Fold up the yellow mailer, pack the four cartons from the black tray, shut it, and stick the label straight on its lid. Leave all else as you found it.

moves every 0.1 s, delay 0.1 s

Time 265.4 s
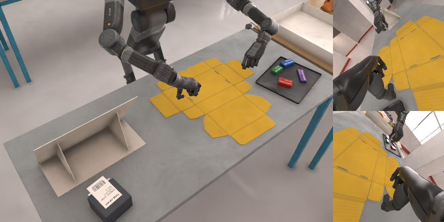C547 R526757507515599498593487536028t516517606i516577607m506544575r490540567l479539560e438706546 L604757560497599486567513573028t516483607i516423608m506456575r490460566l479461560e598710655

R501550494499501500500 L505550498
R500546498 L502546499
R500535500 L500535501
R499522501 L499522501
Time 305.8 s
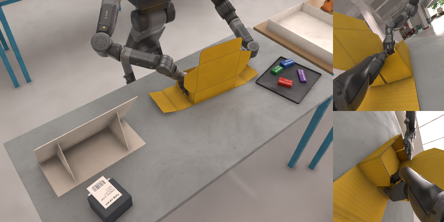C547 R528773533522592468583499556000t516540623i520552625m506550625r488549621l473547608e426716553 L576778571449580467554559560027t552395574i526360601m504347602r482355597l461375582e585729664

R500500500500500500500 Lt504503502l498502502
hold
Rt507537478i498476487m499487494 Lt503502502
Lt502502502l498502501
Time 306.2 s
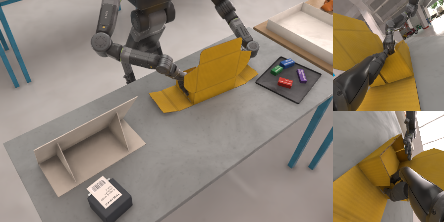C547 R528773533523592467583499556000t516540623i520552625m506550625r488549621l473547608e426716553 L576778571450580467554559560028t554396574i526360601m504347602r482355597l461376585e585729664

Lt503502502l498502500
R500502500501500501500t504520492i499487495m502494497r500499500 Lt504503502l498502501
R499504500t501500500i499500500m502499499r500500501 Lt505503502l498501499
R498505501502500502500t500499500i499501500m502501500r500501500l500501500 Ll498501499
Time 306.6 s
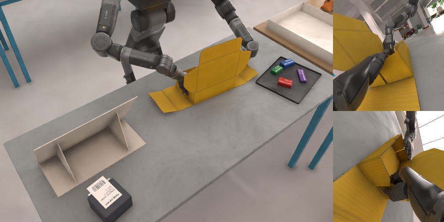C547 R528773533523592467583499556000t516540623i522552625m502549625r488549621l473547608e426716553 L576778571450580466555559560028t555396575i526360601m504347602r482355597l461377585e585729664

Rt500499500i499502500m501502500r500502499l500502500 Ll497500498
Rt500499499i500502499m500502499r500503500l500503500 Ll497499497
Rt501498499i500503499m500503499r500503500l500503500 Lt504502501l497499496
R501500500t500492500i500509500m500512500r500509500l499512501 Ll498499497
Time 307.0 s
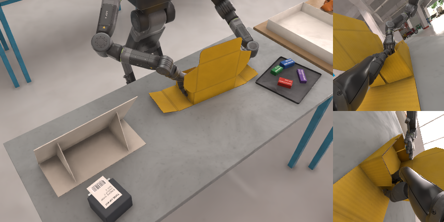C547 R528775534521593469583500556001t516537623i521554625m505552625r487551621l473549608e426716553 L576778571450580467555559560028t556396575i526359601m504347602r482355597l460376584e585729664

Rt500487501i500514501m500515501r500514500l499520501 Ll498499496
Rt499484501i500516500m500515500r500517500l500518501 Lt504503501l498499496
Rt499490501i500511500m499512500l500512500 L498510504501500501500t503502502l498499496
Rr500510501l500509500 Ll499499496
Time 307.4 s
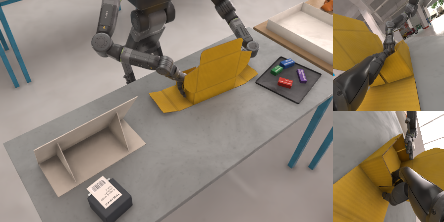C547 R528775534521593469583500556028t516524624i521568625m505567625r487565621l472568610e426716553 L576778571450580467554559560028t556396574i526359601m504347602r482355597l459374581e585729664

Lt503502502l499499496
Rr500503500 Ll499499496
Ll499499496
Lt503503502l499499497
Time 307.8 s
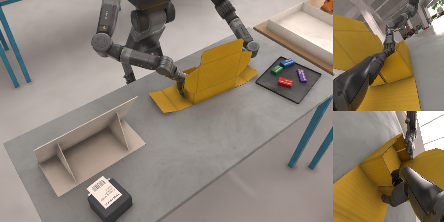C547 R528775534521593469583500556040t515519624i521574625m504575625r487575621l472577610e426716553 L576778571449580467554559560028t557396574i526359601m504347602r482355597l458372578e585729664

R500499500 Ll499500497
Lt502503503l500500498
R500498501 Lt502502503l500500498
R500486501 Lt504503502l500500498
R500465500 Lt502502502l499500498
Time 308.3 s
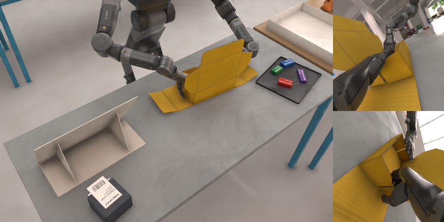C547 R528775533521593469583500556040t515519624i521574625m504575625r487575621l472577610e426716553 L576778571449580467554559560028t555396574i526359601m504347602r482355597l459372577e585729664

R500449500 Lt502502502l499501499
R499443500 Lt502502502l499501499
R488454497502502501500 Lt502502502l499501499
R470472492505506504500 Ll499501499
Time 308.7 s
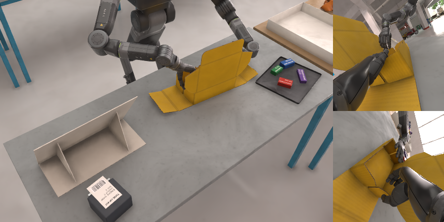C547 R527757534521593469583500556040t515519624i521574625m504575625r487575621l472577610e424710549 L576778571449580467554559560028t556396574i526359600m504347602r482355597l459372578e585729664

R455489488508509505500 Ll499501499
R448497486510510506500 Ll500501499
R447500486510510506500 Ll500500498
R448501485510510506500 Ll500500498
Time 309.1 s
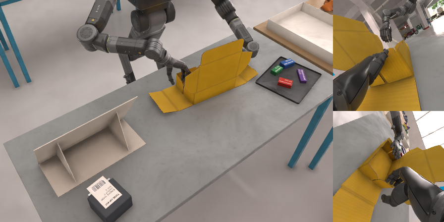C547 R514750530514596475587500549040t515519624i521574625m504575625r487575621l472577610e412703550 L576778571449580467554559560028t555396574i526359600m504347602r482355597l459372578e585729664

R448502486510510506500 Ll499500498
R448501485509510507500e470478508 Ll499500498
R448501486509510507500 Ll499500498
R448502486509510506500 Ll499500498
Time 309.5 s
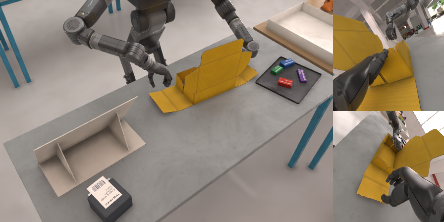C547 R489751525502599489594502534040t515519624i521574625m504575625r487575621l472577610e398696554 L576778571449580467554559560028t555396574i526359600m504347602r482355597l459372579e585729664

R451511486507509505500 Ll499500498
R456524486504507503500 Ll499500498
R461533486501506501500 Ll499500498
R462538486500505501500 Ll499500498
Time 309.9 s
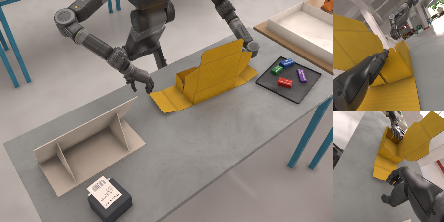C547 R468755519496600499597505522040t515519624i521574625m504575625r487575621l472577610e389690558 L576778571449580467554559560028t555396574i526359600m504347602r482355597l459372579e585729664

R471530489500504500500 Ll499500498
R486515495 Ll499500498
Ll499500498
R501499501499500501500 Ll499500498
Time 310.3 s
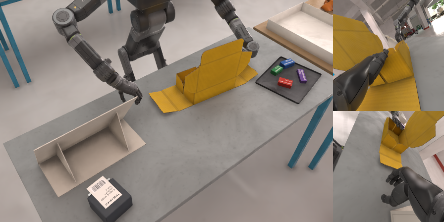C547 R456767515496600500598504517040t515519624i521574625m504575625r487575621l472577610e387691561 L576778571449580467554559560028t555396575i526359600m504347602r482355597l459372579e585729664

Ll499500498
Ll499500498
R501499500 Ll499500498
Lt503502501l499500498
Ll499500498
R502499501 Lt502502501l499500498
Lt504502501l499500498
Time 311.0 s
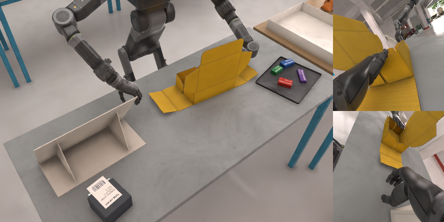C547 R456767515495600499598505517040t515519624i521574625m504575625r487575621l472577610e386690561 L576778571449580467554559560028t555396574i527359600m504347602r482355597l459372579e585729664

Lt505503502l499500498
Ll499500498
Lt503502502l499500498
Rt500508500i500509500m500508500r500509500l501507500 Lt501502502l499500498
Rt501523498i500518500m500517501r500518501l503510499 Ll499500498
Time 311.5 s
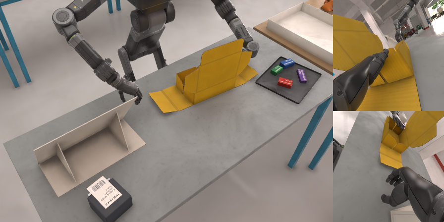C547 R456767515495600499598505517040t515519624i521574625m504575625r487575621l472577610e386691561 L576778571449580467554559560029t556396574i527359600m504347602r482355597l459372578e585729664

Rt504534491i500519500m500519502r500518500l501516496 Ll499500498
Rt507539480i501518498m501519500r499518498l498515495 Ll499500498
Rt508536476i502518496m501519498r499518497l496515495 Li500498497l499500498
Rt506525480i502518495m500519497r499518496l495514493 Ll499500498
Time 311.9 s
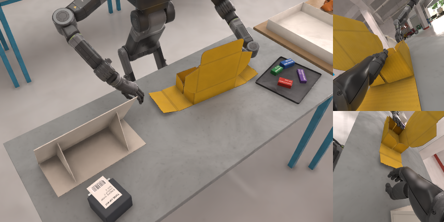C547 R456767515495600499598505517023t520560611i522598625m504599626r487599621l472596605e386691561 L576778571449580467554559560028t553396574i527359600m504347602r482355597l459372578e585729664

Ri501518493m500519495r499518494l496513492 Lt502502502l499500498
Ri501517492m500519494r499517493l497511493 Ll499500498
Ri501517490m500516494r499513494l497511492 Lt501501501l499500498
Rt504500499i501513491m500511495r499509496 Ll499500498
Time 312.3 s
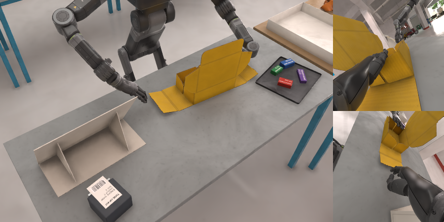C547 R456767515495600499598505517026t525579596i523619617m504621621r486620615l468611597e386691561 L576778571449580467554559560028t553396574i526359601m504347602r482355597l459372578e585729664

Rm500509496r499506497 Lt500501501l499500498
Rt505500500r499506497l499502498 Lt500501502l499500498
Rt505499499m500505498r500505497 Ll499500498
Rt505498500m500504498r500503498 Lt501501502l499500498
